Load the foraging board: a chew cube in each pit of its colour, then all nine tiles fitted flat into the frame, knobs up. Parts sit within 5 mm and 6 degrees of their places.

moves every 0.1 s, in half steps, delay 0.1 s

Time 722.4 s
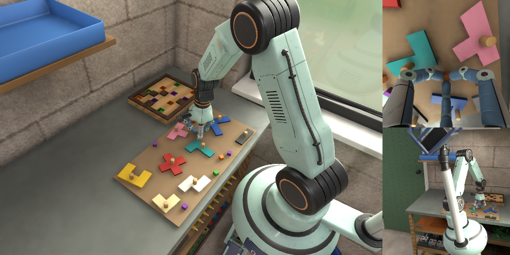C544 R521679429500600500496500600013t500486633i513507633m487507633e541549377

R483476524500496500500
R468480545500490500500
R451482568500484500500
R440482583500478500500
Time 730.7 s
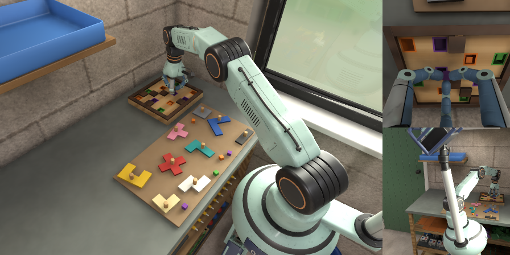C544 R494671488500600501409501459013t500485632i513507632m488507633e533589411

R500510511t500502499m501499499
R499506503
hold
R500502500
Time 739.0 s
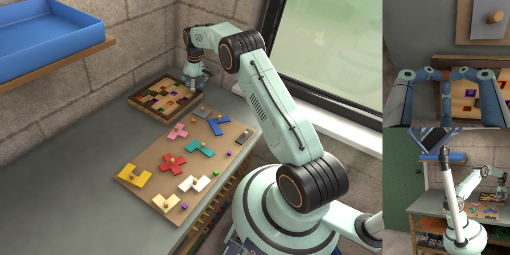C544 R516672493507600503409507458013t500485633i513508632m488507632e542584414

R500502500
hold
hold
R500500500
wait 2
R500504500
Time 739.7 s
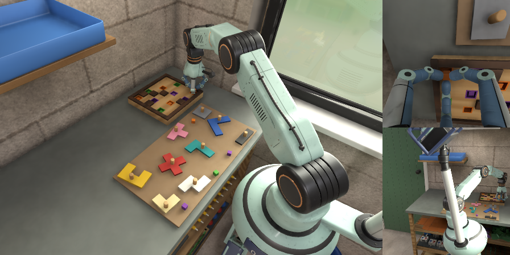C544 R516673493506600504409507458013t500485633i513508632m488507632e542584414

R498510501
R498514501
R499512503
R500506500
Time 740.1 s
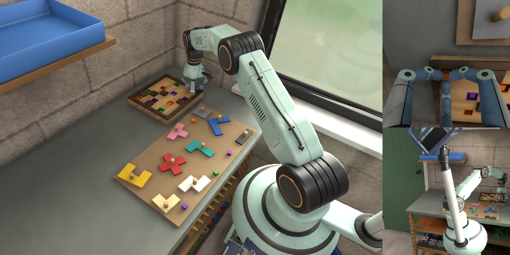C544 R516675494506600504409507458013t500485633i513508632m488507632e542585414

hold
hold
R500500500
Ri498498499m501500500
Rt500501500i499499500m501500500
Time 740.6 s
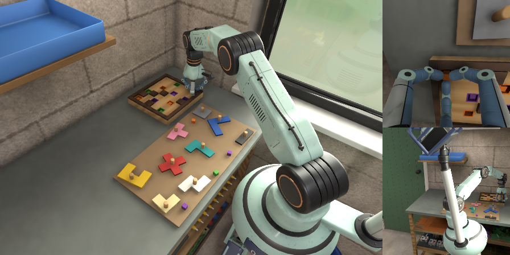C544 R516675494506600504409507458013t500485633i513508632m488507632e542586414

Rt500499500i501501500m499501500
Rt500496500i503502500m497501500
hold
Ri502501500m496502500
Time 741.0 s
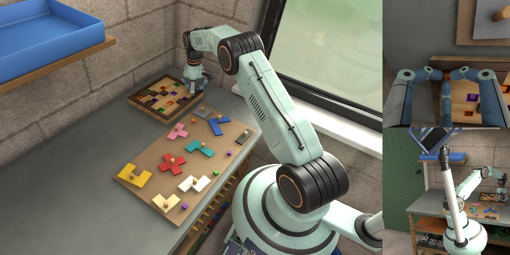C544 R516675494506600504409507458017t500483633i514509632m487507632e542586414

hold
hold
R500498500
R501488497
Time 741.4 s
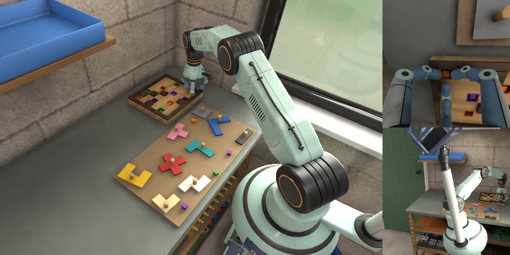C544 R516675494506600504409507458021t500481633i516509633m484509632e542586414

R503476492t500497500i503501500m498501500
R511474472500506500500
R521480449498514501500t500498500i502501500m498501500
R533484420499528503500
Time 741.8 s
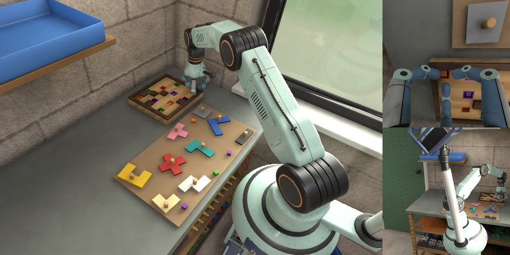C544 R518671487506600503407507463026t500479633i518510633m482510632e543577410

R542488398500542504500
R545492388499550503500
R545496388497554503500
R543498391495556504500
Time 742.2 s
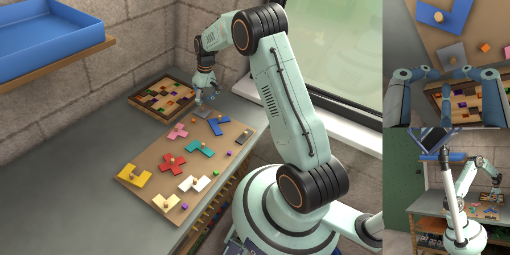C544 R526669467504600502400504492026t500479633i518510633m482510633e546562398

R544500393494558502500
R543502395494558502500
R540502394494558502500
R543504391494558500500
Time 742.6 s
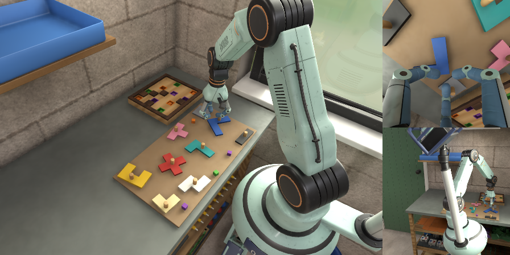C544 R535669444501600498406501535026t500479633i518510633m482510633e550549385

R545506388494556500500
R543508391494550500500
R542510398496542500500
R534512416496530500500
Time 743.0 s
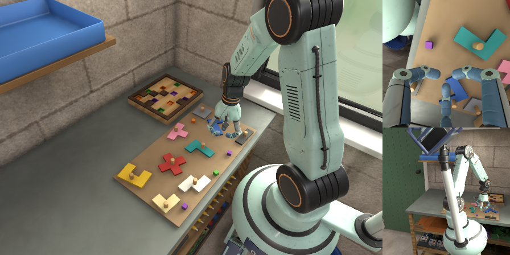C544 R544671419498600495427502569026t500479633i518510633m482510633e555541371

R526514434496518500500
R516518459
R508518482
R503514492
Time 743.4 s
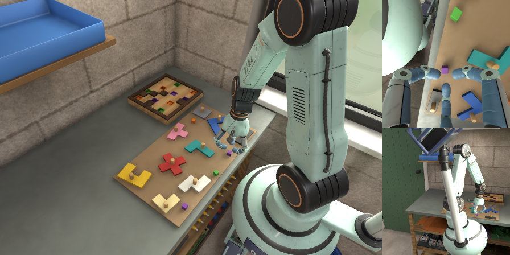C544 R549674407497600494436503577026t500479633i518510633m482510633e557538365

R501506497500500500500
R500502500
hold
hold
hold
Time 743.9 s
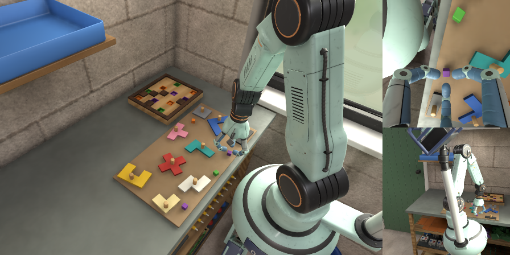C544 R549676407497600494436503577026t500479633i518510633m482510633e557539366

R500506500
R500512500500502500500t500501500i499500500m501500500
R500516500t500503499i497498498m503498498
R500516500t500505500i496498500m504498500
R500510500t500505500i496498500m504498500
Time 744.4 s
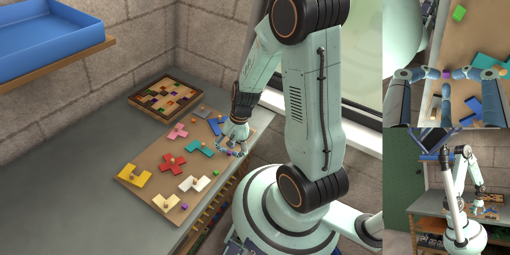C544 R549678407497600494436503577024t500480632i517510632m482510632e556540369

Ri497498501m503498501
Rt500504500i496498500m504498500
Rt500504500i496498500m504498500
Rt500499500i500499500m504498500
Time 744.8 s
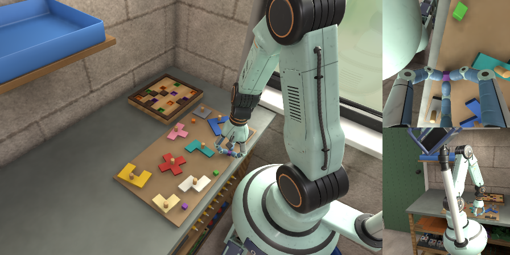C544 R549679407497600494436503577015t500485633i513508633m487508633e555540370

Rt500500499i499499499m501500499
Rt500503498i496497497m503498498
R500498500t500503499i496498498m502499498
R496488501
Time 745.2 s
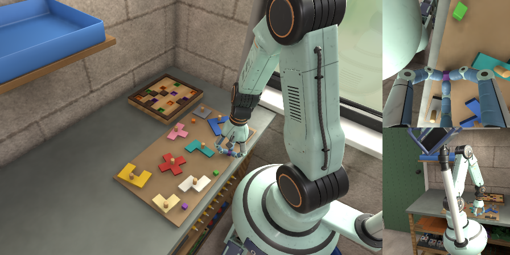C544 R549679407497600494437503577013t500485633i513507633m489507632e556540369

R492478507
R475474523t500502498
R451476540500502500500
R430482562500506500500
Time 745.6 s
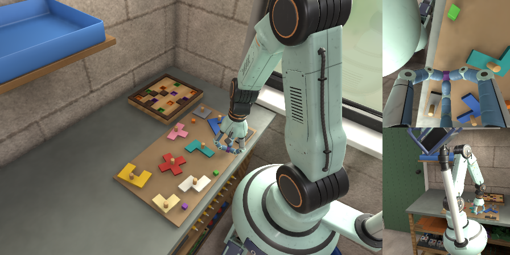C544 R547675409497600494437503577013t500485633i513508633m488507632e556539367

R414484576500508500500
R404486585500510500500
R400488586501510502500t500503498i496497497
R399490587501512502500
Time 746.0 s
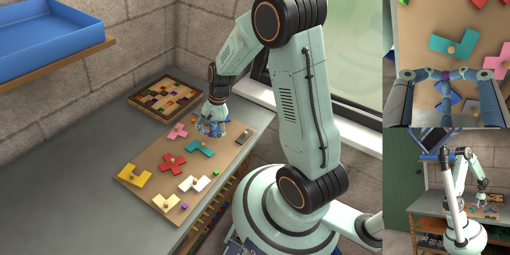C544 R529671425498600494441504581013t500485633i513508633m488507632e548544373

R399492589501512502500
R399494589501512502500
R399496589501512502500
R399498589501512502500
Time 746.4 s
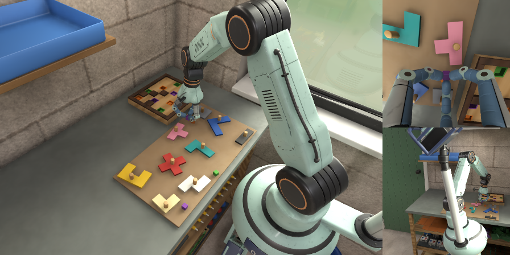C544 R507669444497600494448504586013t500485633i513507633m488507632e539555385

R399498589503512501500
R406502584503510501500
R414504576501508504500
R428508562
